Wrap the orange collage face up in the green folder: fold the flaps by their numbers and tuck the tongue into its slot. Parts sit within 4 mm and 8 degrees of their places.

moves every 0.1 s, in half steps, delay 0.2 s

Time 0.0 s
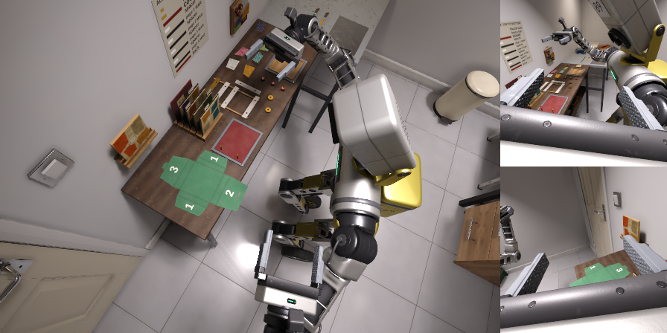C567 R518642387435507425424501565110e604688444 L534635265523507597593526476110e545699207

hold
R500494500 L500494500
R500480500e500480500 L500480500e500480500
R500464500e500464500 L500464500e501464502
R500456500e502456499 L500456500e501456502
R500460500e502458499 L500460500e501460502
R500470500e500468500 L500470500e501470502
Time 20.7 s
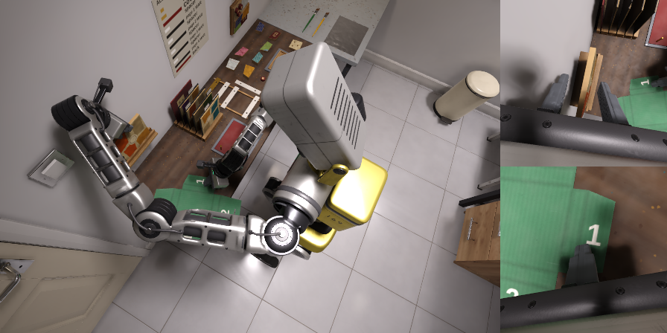C567 R472742328451586488476500597000e537700396 L417665350501590544585522452044e454653277

L498544501
L497554500
L500550500498500501500
L500532500
hold
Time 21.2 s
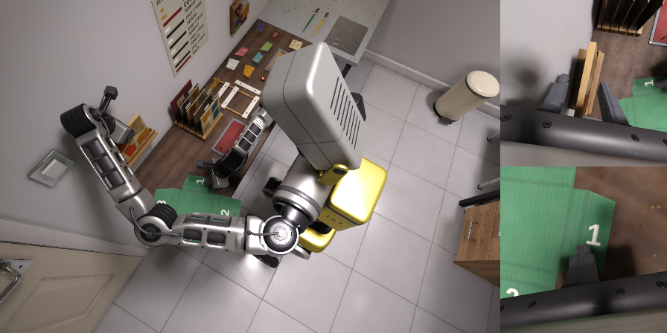C567 R472742328451586488476500597000e537700396 L417675350501590544585522453044e454659274

hold
hold
L500500500500500500460
L500500500500500500460
L500500500500500500460
hold
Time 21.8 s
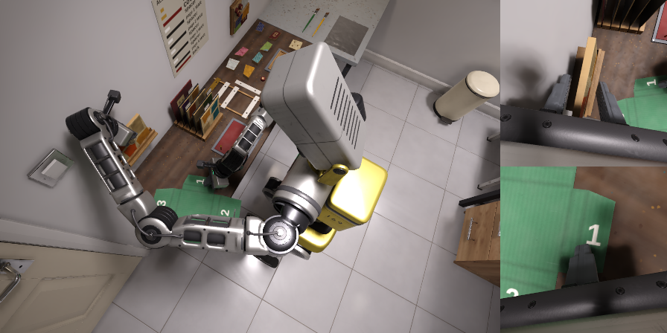C567 R472742328451586488476500597000e537700396 L417677350501590544585522452015e454660274

hold
hold
hold
hold
L494492502
L494478502
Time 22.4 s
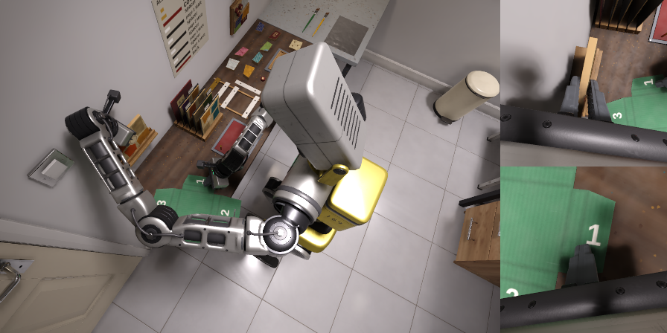C567 R472742328451586488476500597000e537700396 L417677350502590543585521452013e454660274

L494464502
L495458503
L514464488502496499500
L549480458496492483500
L570494436493488473500e497506436
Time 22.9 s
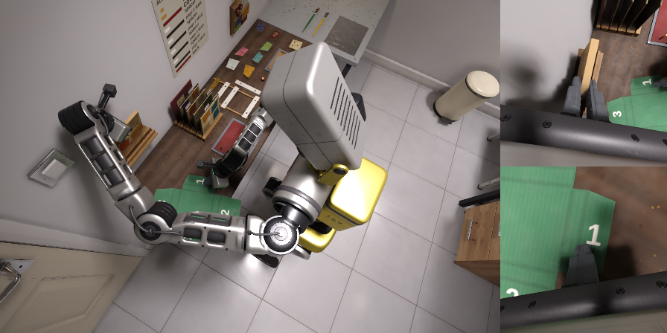C567 R472742328451586487476500597000e537700396 L418669349502590543586520453009e454656275

Re500496500 L577506429490486468500e501500421
L574522428487486465500e505506421
L568542430489486464500e510526424
L561556430489486464500e514538429
L555566429489486464500
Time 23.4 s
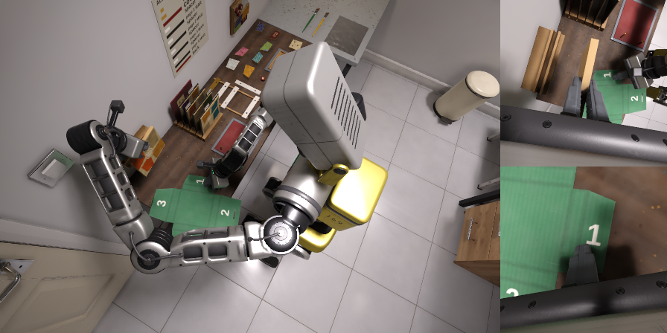C567 R472742328451586487476500597000e537700396 L436673331522590537593492464009e455659256

L551574430487484465500
L549576431487484465500
L550576433489486466500
L550574433489486466500
L549574441491488470500
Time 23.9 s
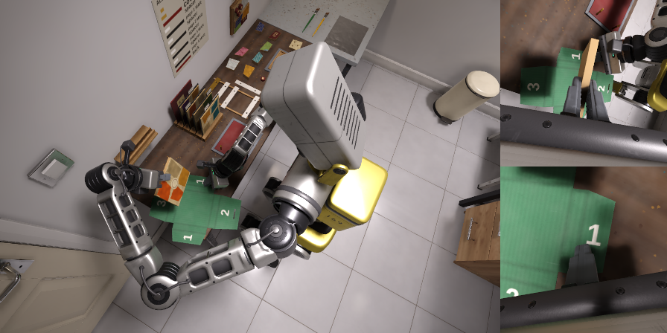C567 R472742328451586487476500597000e537700396 L450692313545583532589460479009e462669237

L543574457493490476500
L540574477494494485500
L535572497
L526554506499500498500
L512526506
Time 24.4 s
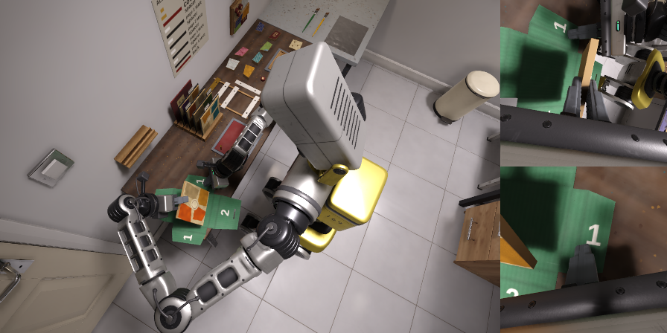C567 R472742328451586488476500597000e537700396 L462712304557576531582443489009e469673226

hold
hold
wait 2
L500508500
L498518501500500497500
L498524501499502496500
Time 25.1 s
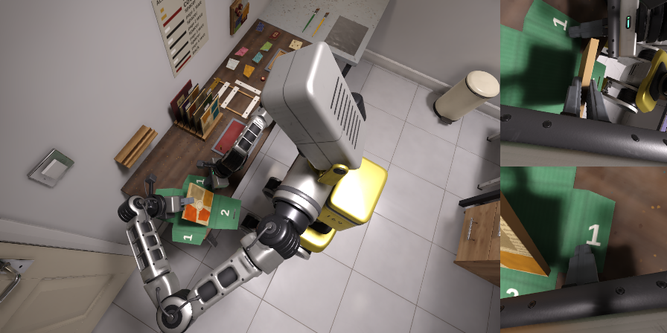C567 R472742328451586488476500597000e537700396 L463716305557576531582443489009e469674226

L498522501
L500514500
hold
hold
L500500500500500500540
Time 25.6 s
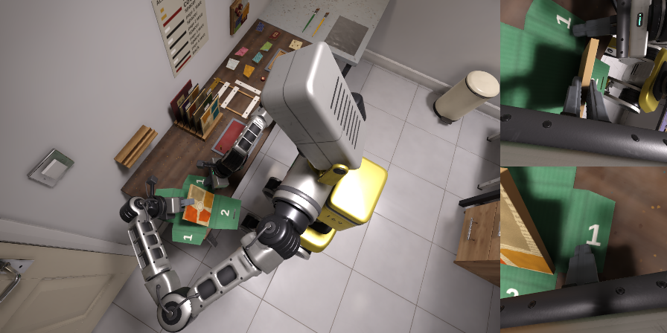C567 R472742328451586488476500597000e537700396 L463720305559575531580442488009e469676227

L500500500500500500540
L500500500500500500540
L500500500500500500537
hold
hold
hold
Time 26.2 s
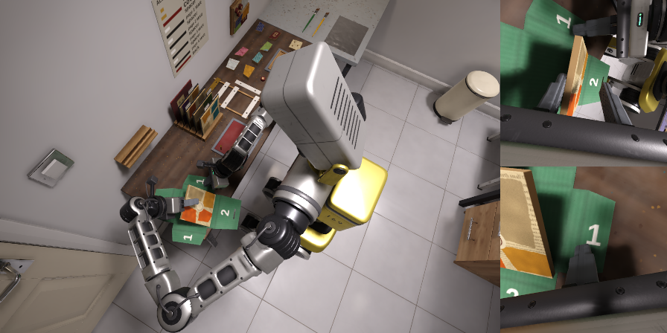C567 R472742328451586488476500597000e537700396 L463720305559575530580442489070e469676227

hold
L503494500500500497500
L506492501501498494500
L491508501500498490500
L475528503500498486500
L469542505497500482500
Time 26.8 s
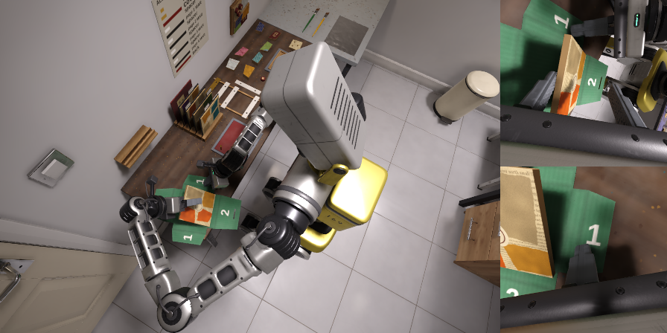C567 R472742328451586488476500597000e537700396 L464719305560573531579440489076e469676228

L472546505497500485500
L478544503498500487500
L482540503498500490500
L482528503
L481516504
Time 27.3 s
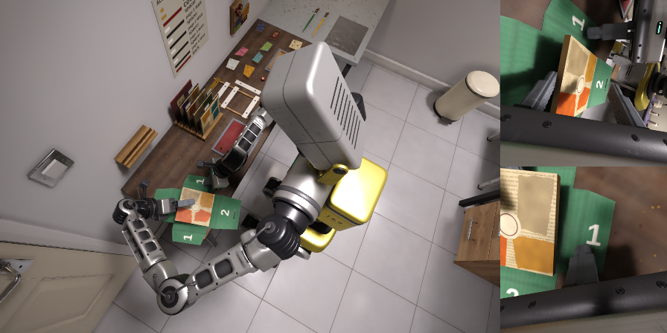C567 R472742328451586488476500597000e537700396 L457730306570565530570429490076e466683237

L477506502
L472498502
L470478499
L473462497
L483470497
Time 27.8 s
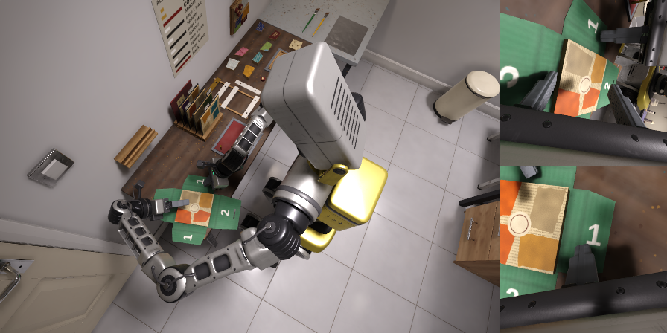C567 R472742328451586488476500597000e537700396 L451732306571564530569428491076e464684242

hold
hold
hold
L500502493495486503500
L500504486490472507500
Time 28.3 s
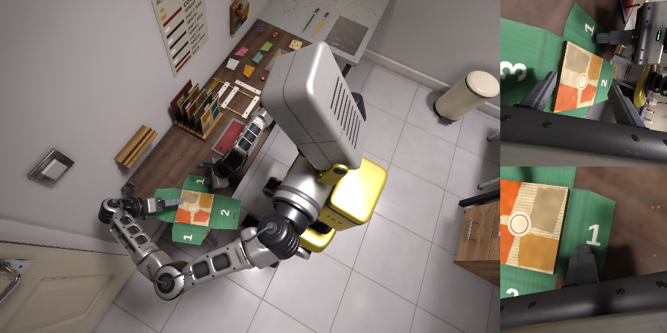C567 R472742328451586488476500597000e537700396 L448727306571564530569428491076e463682243

L501504480487466506500
L502504482487464506500
L502504482489464508500
L501504480489466508500
L498506480487466506500
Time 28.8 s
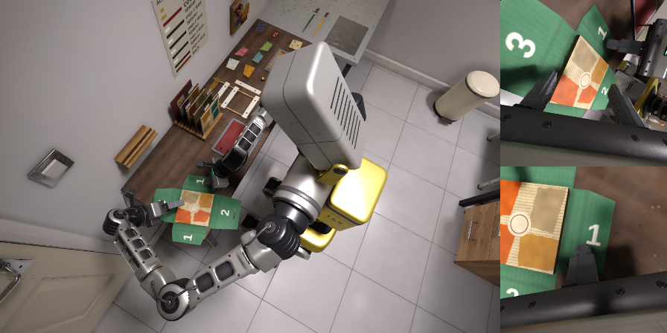C567 R472742328451586488476500597000e537700396 L448728302556572541572433519076e469678229

L498506480486466508500
L499504478487466509500
L501504477489466508500
L499504478487466506500
L499504478487466506500
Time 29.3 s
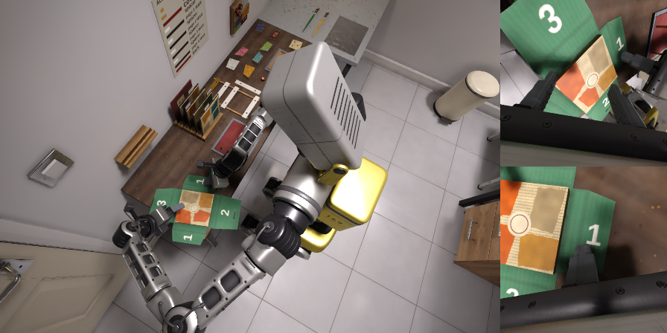C567 R472742328451586488476500597000e537700396 L448729296536581547566443548076e475671217

L499504478487464509500
L500504476487464509500
L500504476487466506500
L500504476487466506500
L500504476487466506500
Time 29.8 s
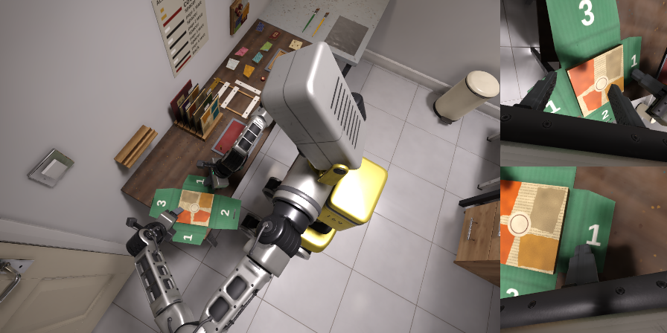C567 R472742328451586488476500597000e537700396 L448730290515588545550454574076e482662210

L500504476487466509500
L500504476487466509500
L500504476487466506500
L499504474487464506500
R500502503500502497500 L500506476487466506500
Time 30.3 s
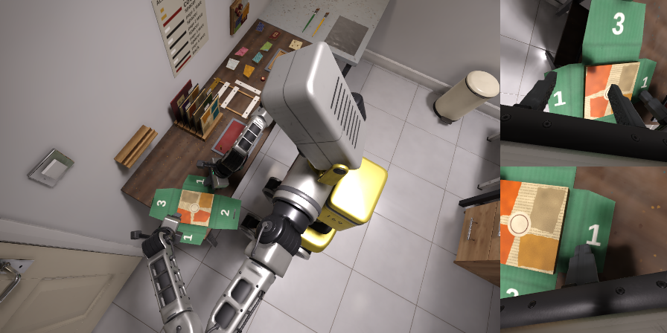C567 R472742328451586488476500597000e537700396 L448731283495593536527467590076e487656206

R500494510501508494500 L501522484492480506500
R501484519501518492500 L501540494497492502500
R502480528500526490500 L501542502
R503486535500532486500 L501536504
R504494537501534484500 L500526507
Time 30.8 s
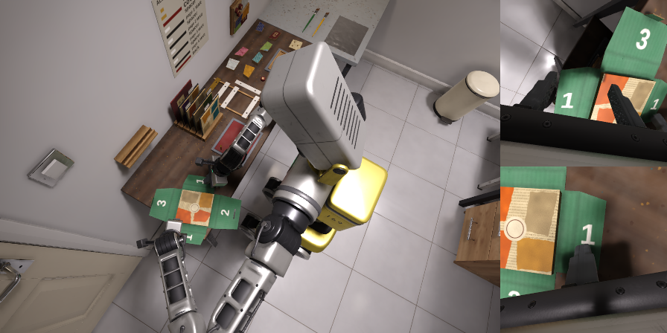C567 R472739331455589493487501599000e536699395 L448738280486595529513473595076e487656206

R503502532501532484500 L501520509
R503510525501524487500 L502512506
R501514519501518492500 L501508504
R500516507500510497500
R499516498
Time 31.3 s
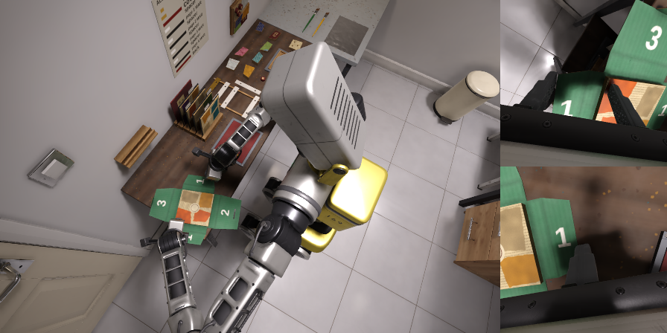C567 R473740339466594504512500599000e535699394 L449742282486595529513473595076e485659207

R499512491
R498502490
R499490491
R499478491
R498470487
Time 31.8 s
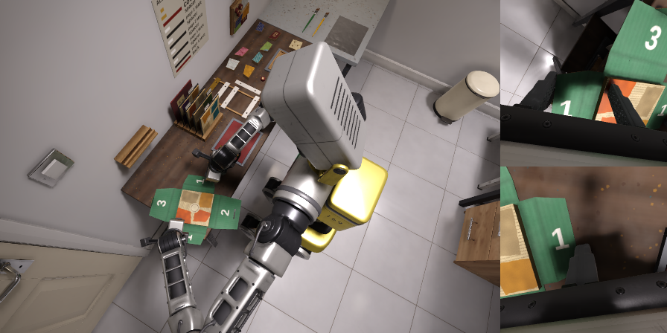C567 R473742338466594505514500599000e535700392 L449742282486595529513472595076e485659207

R497466485
R495466479
R496468476e479478491
R497480482e484482494
hold
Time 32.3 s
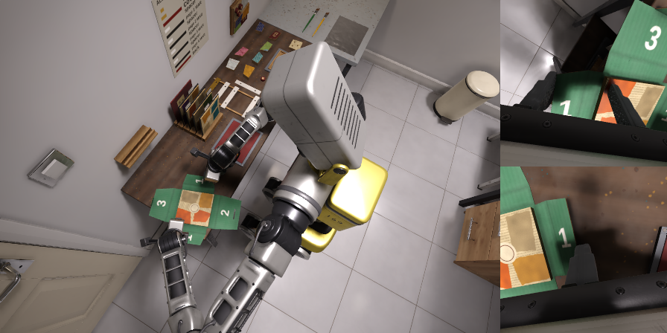C567 R473733334466594505514500599000e531696390 L448742282486595529513472595076e485660207

hold
R501502502
R503506518e504492519
R503516532e512492531
R502530530
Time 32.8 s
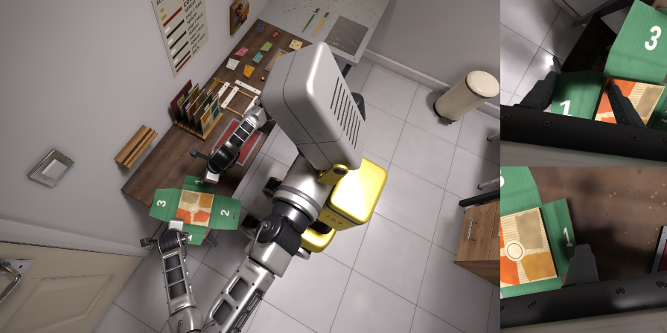C567 R473733335466594504513500599000e530695392 L448743282486595530513472595076e485660207

R503540515
R501538504
R498526501
R499514498
hold
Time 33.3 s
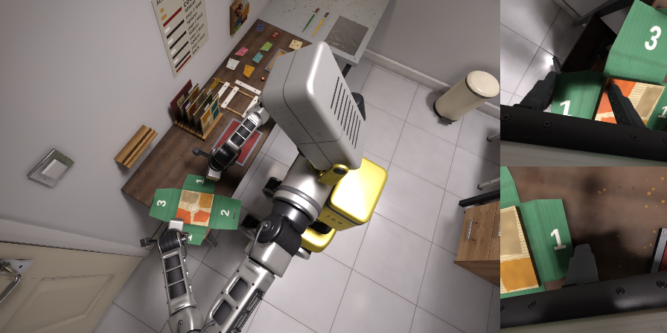C567 R473741339466594504514500599000e534697395 L448742282486595529513472595076e485659207

hold
R500500500
hold
R499502496
R499500491
R498492490
R499482491
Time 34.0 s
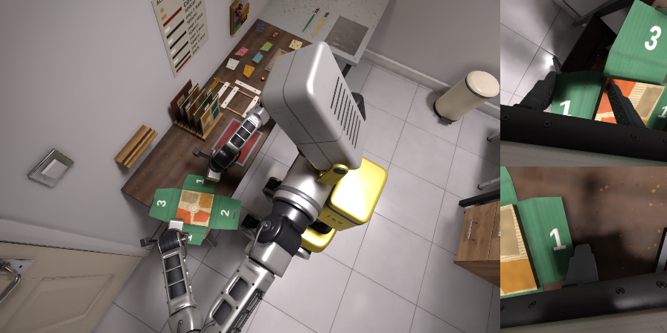C567 R473742338466594504513500599000e533697394 L448742282486595529513472595076e485659207

R498472487
R497466482
R496462471
R495462462
R492466454
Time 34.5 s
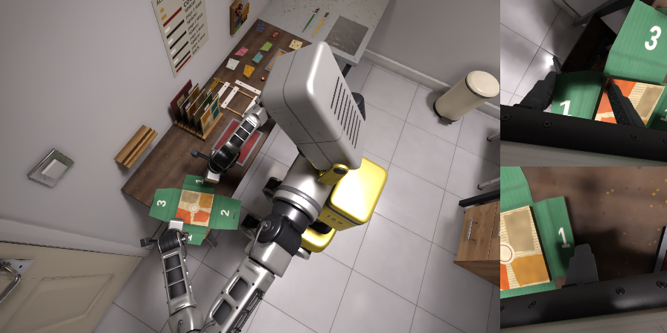C567 R473735334466594505514500599000e530694391 L448742282486595529513472595076e485659207

R493472451501494504500
R492482450501484509500
R491492453501474512500
R492502461499474513500
R494510470498478511500
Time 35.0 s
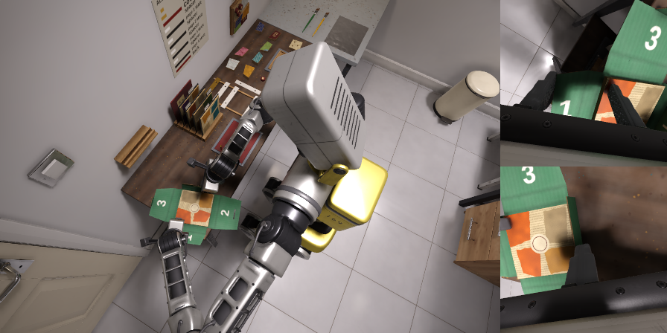C567 R471729321461592501503500600000e525691384 L448742282486595530513472595076e485659207

R496514473499480508500
R496514476500480510500
R494522475498472511500
R496530476496466512500
R496532483496464512500
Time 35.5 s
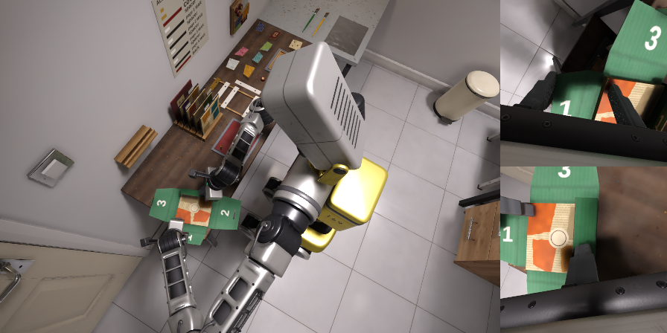C567 R469732314452587491482500598000e526693384 L448742282486595530513472595076e485659207

R497528492497464510500
R499516498499478506500
R498508501498492501500
hold
hold
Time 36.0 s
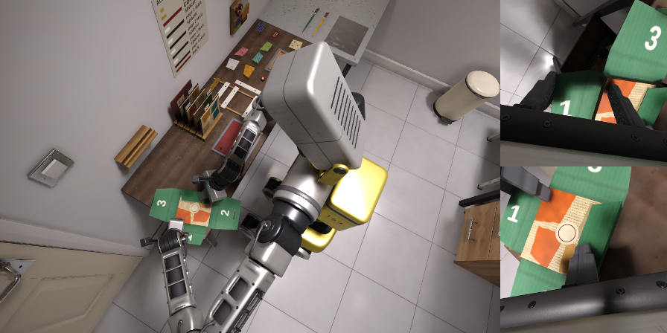C567 R469737312450583478459500591000e528694389 L448742282486595529513472595076e485660207

L501488502498502497500
R498506501 L502470506498502494500
R498506501 L500454514499502491500
L502452523499504488500
L504454534498506487500
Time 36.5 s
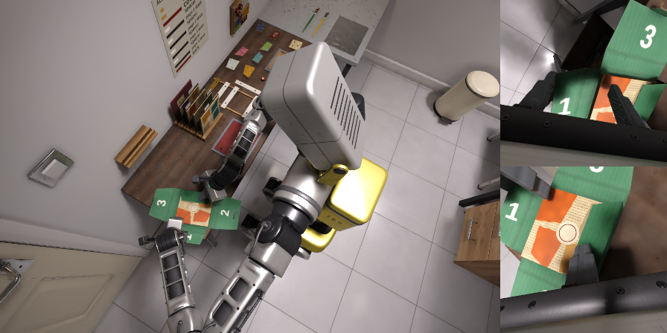C567 R469737311450583477459500591000e528694389 L449737283490595528512473595076e485659207

L505460543495504486500
L506470550494504487500
L505482553491504487500e455540547
L505496553487504485500
L505506553484502484500
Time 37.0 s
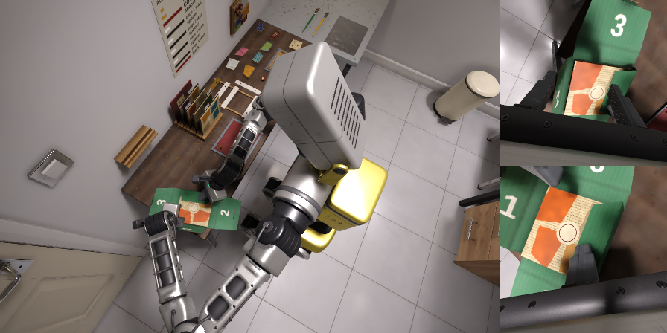C567 R469737311450583477459500591000e529694389 L450728294503597524513476596076e477667215

L506518547484502487500
L506528537485502489500
L504532524487502492500
L503530515489502495500
R500506503502502499500 L500530507493500497500
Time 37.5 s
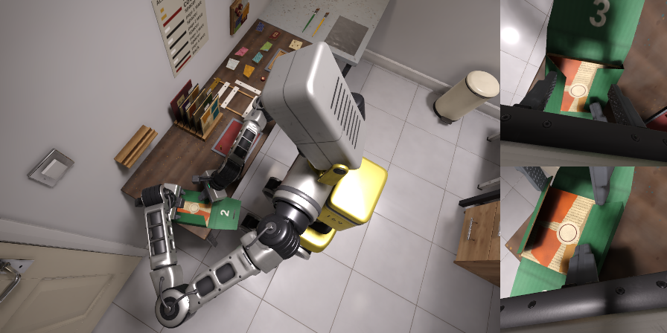C567 R469737311450583477459500591000e528694389 L452732305514599509513489598076e467677231

L500528503494500499500
L500518500
L500508500
hold
hold
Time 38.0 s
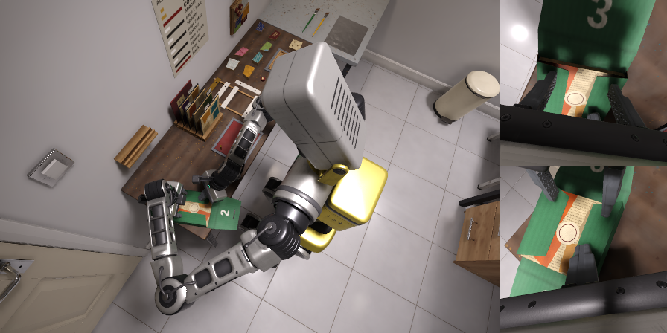C567 R469737311449583477459500591000e528694388 L452737306515599504514494599076e466680235

R500502503
R499500506 L497502500503502500500
R500500507 L498502497
R499500508
R500500507 L497504495
R500500507500502500500 L497504495500500500500
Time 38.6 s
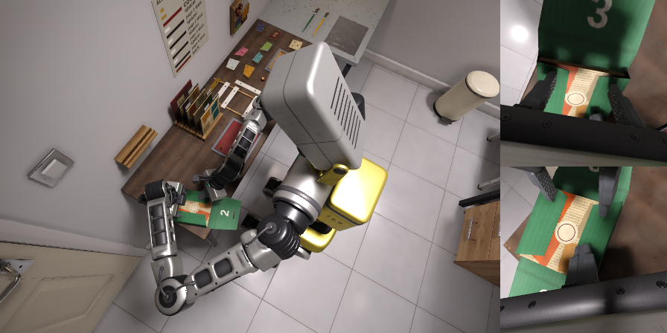C567 R469737312450584478459500591000e529694389 L452737306515599505514493599075e466679234

L498506497494500499500
L499508498488500501500
L497508500490500502500
L497508500494500502500
R499496498
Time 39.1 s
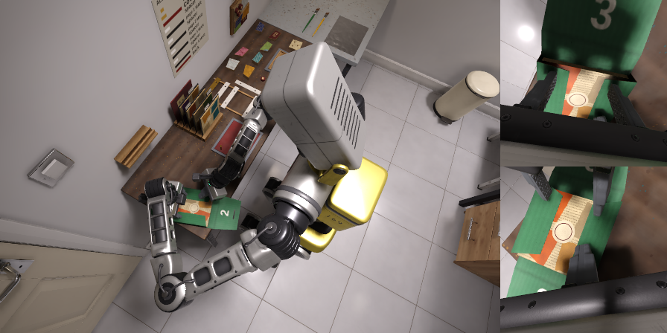C567 R469737313450584478460500592000e529694390 L452738305514599498514500599076e465680237

R502486499500498500500
R512464504497486502500
R527452510495474503500
R539466514495466506500
R547490511495464506500
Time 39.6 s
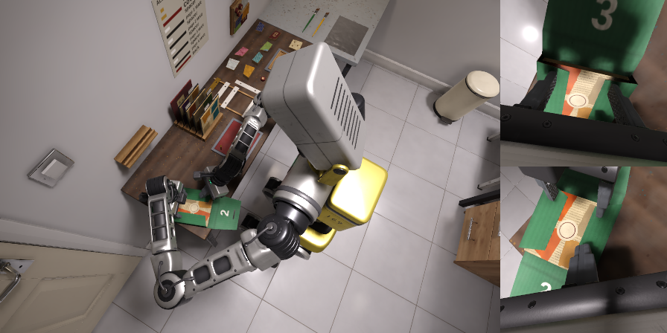C567 R472730314451582472452501587000e530691395 L452738305514599497514501599076e464680238

R552504508493466505500
R555508508493466505500
R555508508492466506500
R554508511492464506500
R554510511493464505500
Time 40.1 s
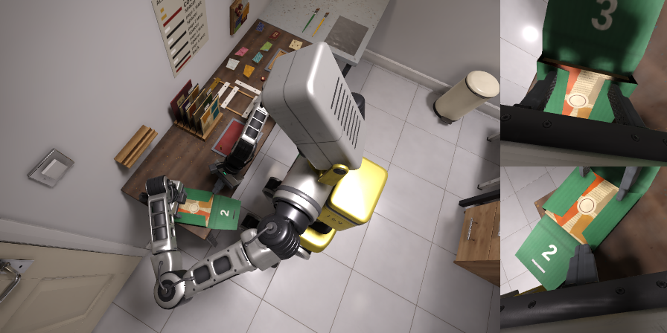C567 R486730317458577452427502568000e539691408 L452738305514599497514501599076e464680238

R554510511495466506500
R556510510495466506500
R559512510493466505500
R563526507495470503500
R566542500495478503500e534508517
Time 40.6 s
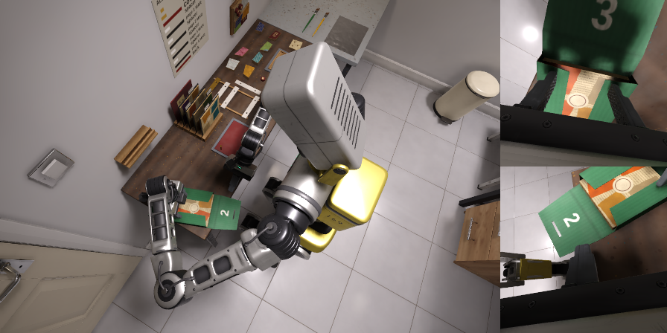C567 R501732320472572437409500541000e549688418 L452738305514599497514501599076e464680238

R541556478
R509562457500496500500
R490562444
R482550447
R478490469
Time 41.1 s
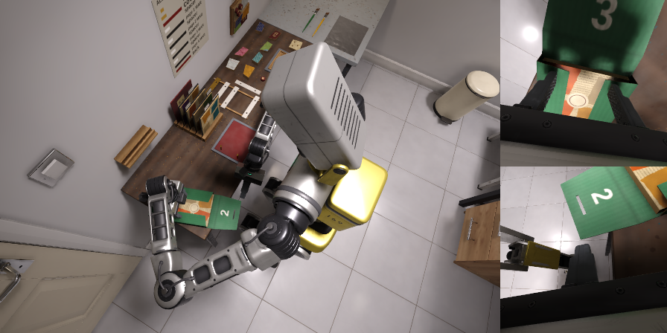C567 R509746312478571433405500531000e551697414 L452738305514599497514501599076e464681238

R474428491
R459402504e461444510
R443410509e455438505 L500504500500500500500
R429426511e457444498
R424446510e463456492
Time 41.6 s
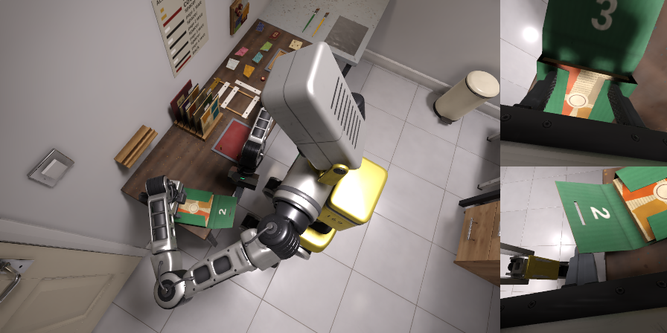C567 R500732309477571433405500532000e542690411 L451738305514599497514501599076e464680238

R424466510
R428484509
R438498509
R450510508
R461522508
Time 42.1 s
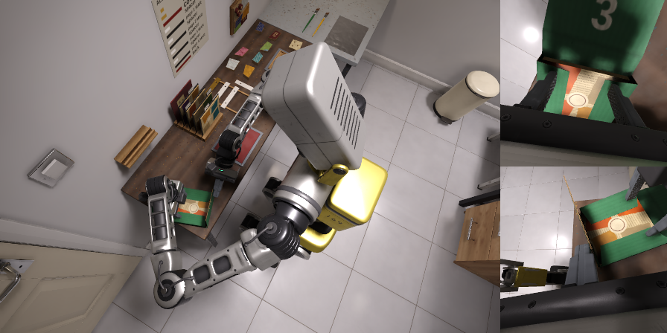C567 R481724312478571433405500531000e534683408 L451738305514599496514502599076e464681238

R467532506
R476536504
R485534503
R494528502
R497522500
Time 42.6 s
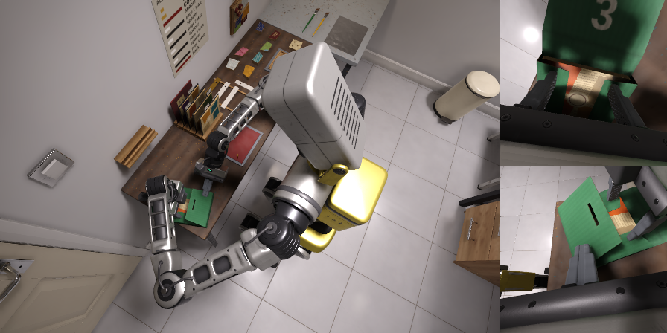C567 R473731313478571433405500531000e533686404 L451738305514599496514502599076e464680238

R499512498
hold
hold
R502502499 L500504497
R502504499500502500500
R503506500
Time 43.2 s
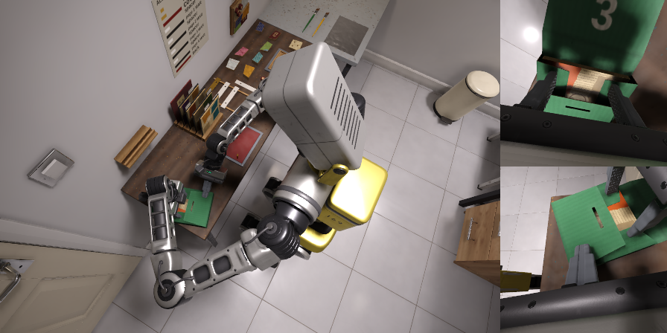C567 R473734313477571433405500532000e533688403 L451738305514599496514502599076e464680238

R502506499
R500506500 L500500497
L499492498
L494464499
L490440500
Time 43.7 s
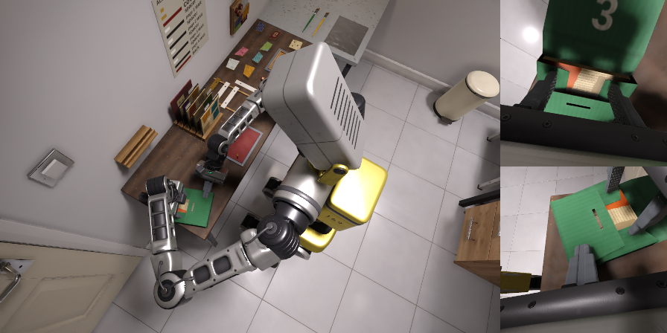C567 R473735313477571433405500532000e534688403 L451738305514599497514501599076e464680238

L491454501
L496482501
hold
hold
L480508489516500501460
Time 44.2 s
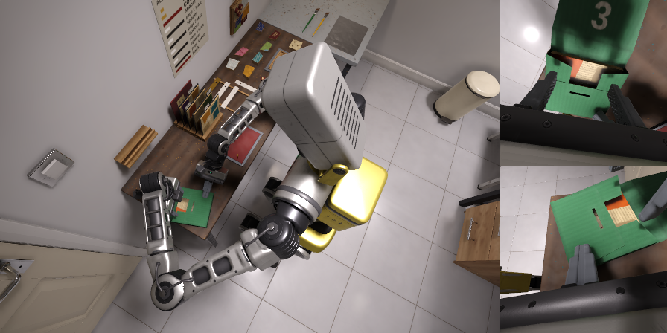C567 R473735313477570433405500532000e534688404 L450729305514599497514501599076e463677238

L460514482530500501460
L450514474537498501460
L451512476539498500500
L451512476538498502500
L451512476538498502500
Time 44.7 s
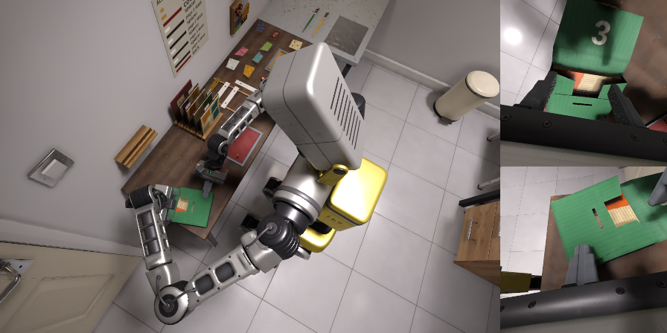C567 R473735313477570433405500532000e534688404 L442731301514597517514481597076e469675226

L451510476537496501460
L450510474537496501464
L450510474537498504500
L448514475537498504500
L450530481528498502500
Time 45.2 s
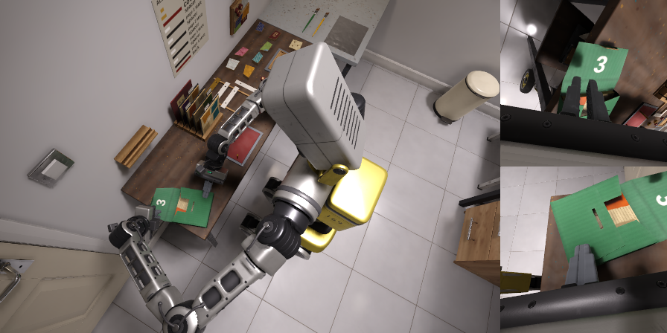C567 R473735313477571433405500532000e534688404 L429734294512586550512449585000e475674219

L454548491521500502500
L474552511513500501500
L494544526
R500506500 L504540537
L507530534
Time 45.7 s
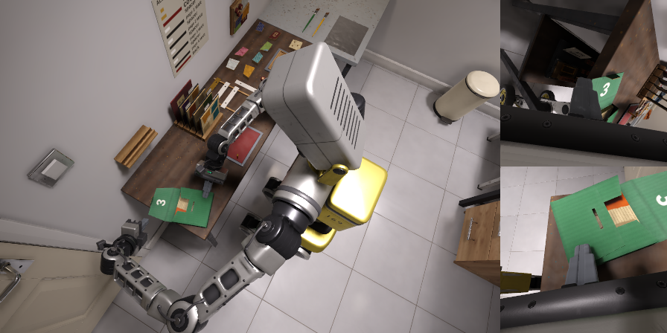C567 R473735313477571433405500532000e534688404 L419744293511574567511432573000e474682224

L514478520
L522424504
L535412495
L547432494
L553452495
